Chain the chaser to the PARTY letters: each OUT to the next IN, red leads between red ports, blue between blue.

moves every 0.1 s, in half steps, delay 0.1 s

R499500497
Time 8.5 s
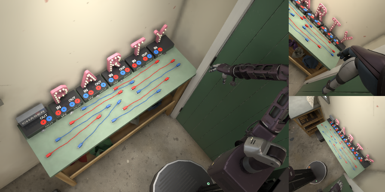C565 R635791416500600500432500574081t513490603i518589604m503590605r489590602l476588586e678699363

hold
Ri501500500r500491501l500498501
Rm501500500r500464495l502480506
Ri502500500m502500500r502447473l505455497
Rr502458456l506449473
Rr502481463l503469461
Rl501490471
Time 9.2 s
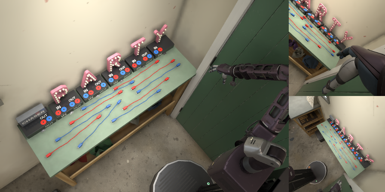C565 R635792416500600500432500574081t513490603i520589604m505590605r491534568l482535573e678699363

Rl500500487
Rr500500496l501500495
B503501499
Rr500500498 B512504498
B524509496
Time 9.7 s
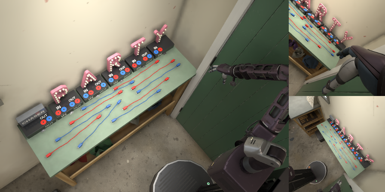C565 R635791416500600500432500574081t513489603i520589604m505590605r491533556l482532550e676699364

R491500503 B535513494
B545516492
B554519491
B559521490
B562522489
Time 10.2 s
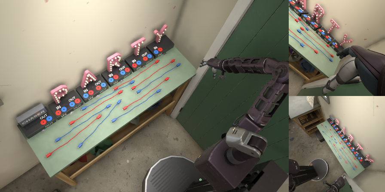C565 R617791427500600500434500575081t513489603i520589604m505590605r491533556l482532550e656699375

B562522489
B561521489
B557520490
B550517491
B542515493
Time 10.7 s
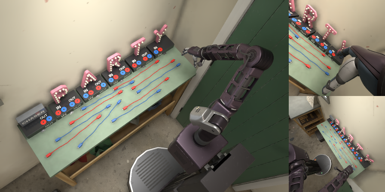C565 R593792444500600500437500578081t513489603i520589604m505590605r491533556l482532550e631699389

B532511494
B520507496
hold
hold
hold
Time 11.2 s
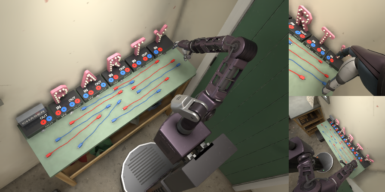C565 R585792451500600500439500579081t513489603i520589604m505590605r491533556l482532550e624699394

hold
hold
hold
hold
hold
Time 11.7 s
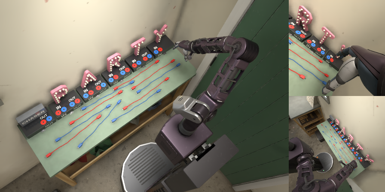C565 R585791450500600500439500579081t513489603i520589604m505590605r491533556l482532550e624699394

hold
hold
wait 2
R504500499501504503500
R516502503503508505500
R528506505501514509500
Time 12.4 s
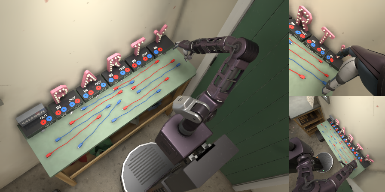C565 R586791450499600500440499580081t513489603i520589604m505590605r491533556l482532550e626700394

R535512507502522513500
R540520505501528517500
R544532502500532519500
R539544498497532522500
R527560490494532525500
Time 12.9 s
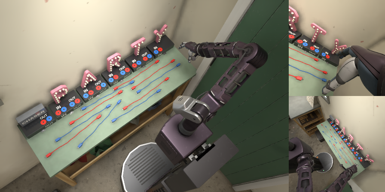C565 R595796452486599502458492590081t513489603i520589604m505590605r491533556l482532550e643711393

R508572484491532527500
R483584475487528527500e574628512
R454590466481522525500e556640521
R421590457480516523500e534646532
R393582448479508520500e504644546
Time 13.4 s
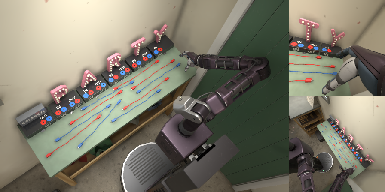C565 R592815447464593497482496598081t513489603i520589604m505590605r491533556l482532550e659741396

R367570437477498518500e477640558
R350552430480488515500e452630562
R342536418484482511500e428616567
R343514415489476507500e408592569
R350498411496470501500e393568570
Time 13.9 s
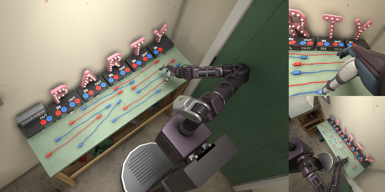C565 R558829430453586480476509597081t513489603i520589604m505590605r491533556l482532550e646772411

R369488413501468496500e387546562
R387480414506468494500e385526555
R406476421511470493500e388510545
R423476428515470492500e395494539
R442478439517474493500e408484529
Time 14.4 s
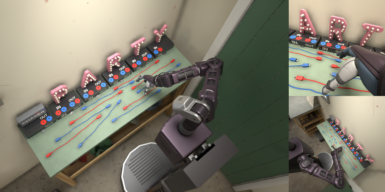C565 R530825409464589472452507587081t513489603i520589604m505590605r491533556l482532550e618778425

R456480450515478492500e422482521
R469484460513484494500e439484514
R478488472510488495500e455482510
R487492483508492496500
hold
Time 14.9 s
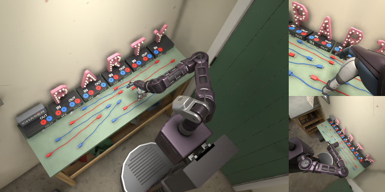C565 R521822400472594478439501580081t513489603i520589604m505590605r491533556l482532550e604774428

hold
hold
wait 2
R499498496
hold
hold
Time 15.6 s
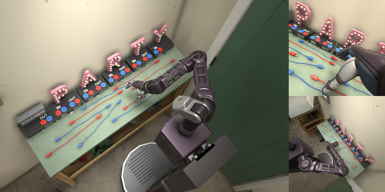C565 R521821399473594479439501579081t513489603i520589604m505590605r491533556l482532550e603774428

R499500497
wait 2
R495510515509502492500t500509501i500488501m500491500
R491522533516502484500t500512501i500485501m500488500e472484503
R486530548522504478500t500514501i500487500m500488500e456468507
R484532554525504475500t500512500i500489500m500488500e443454507
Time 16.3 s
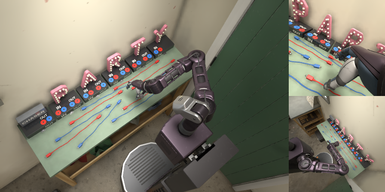C565 R520825405481597487440499580063t513501605i520575605m505578605r491533556l482532550e598771429

R484534556526506473500t500512500i500488500m500488500e432450503
R486534554526506473500t500512500i500488500m500488500e427452497
R486536554526506473500t500511500i500489500m500488500e423456491
R486536554526506473500t500510500i500495500m500489500e420462486
R485536552524506472500t500503500i500496500m500495500e425478484
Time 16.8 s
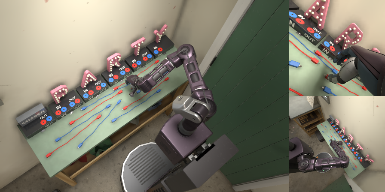C565 R517834419504600508443496582028t513518605i520558606m505560605r491533556l482532550e581760428

R485538552524506472500t500503500m500496500
R488542549524506472500t500503499i500497499m500498499
R491542539521506475500t501512497i499493498m500493498r500501498l500501498
R493528523513504485500t500504499i500498499m500498499r500501500l500501500
R496512507t501508498i500497499m500496499r500501498l500500499
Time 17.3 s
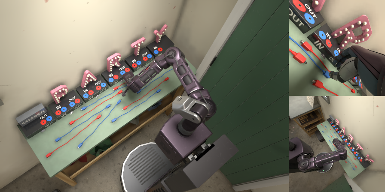C565 R515844431525594524446493584013t513527603i519552604m505553604r492534555l482533549e568763424

Rt499495501i501504501m500503501r500500501l500500501
hold
Ri500503501
Rt500498501
R503502499
R513516506501498498500
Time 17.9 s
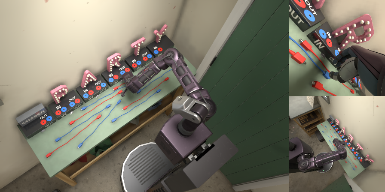C565 R515844431525594524446493584021t512522604i520556605m505556605r492534556l482533550e568764424

R523534514
R521544513
R514546509e503528497
R505538504e497524495
R500528500e495514496
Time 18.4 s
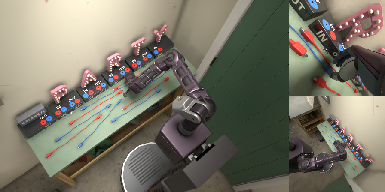C565 R519853434525594524445493583021t513523604i520556605m505556605r492534556l482533550e569770424

R499516497e499512497
Re498500499
hold
hold
hold
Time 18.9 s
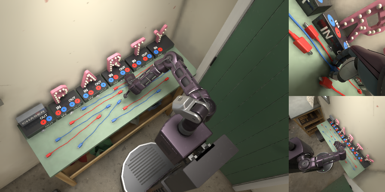C565 R519855434525594525445493583021t513523604i520556605m505556605r492534556l482533550e569771423

Rt500505500i500496500m500496500
hold
R501500498t500505500i500496500m500495500
Rt500505500i500496500m500495500
Rt500500499i500496500m500499500
Rt500499500i500496500m500501500
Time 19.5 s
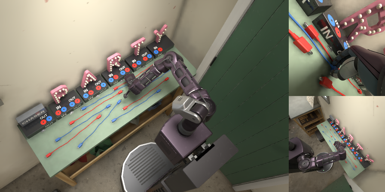C565 R519856434525594525445493583011t513527605i520550605m505551606r492534556l482533550e569771423

Ri500495500
Rt500506499i500499500m500497499
Rt501511497i499497498m500494498r500500498l500500498
Rt501512497i499497498m500494498l501500498
Rt501512496i499495497m500494497r500500497
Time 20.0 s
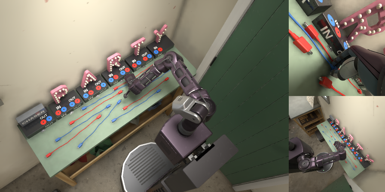C565 R519856435525594525445493583009t513528604i520548605m505551605r492534555l482533549e569771423

Rt501512496i499494498m499493497l501500498
Rt501513496r500500498
Rr500500498l500500498
Rt501513495m500493497r500500498l500500498
Rt501515495m500492497r500500498
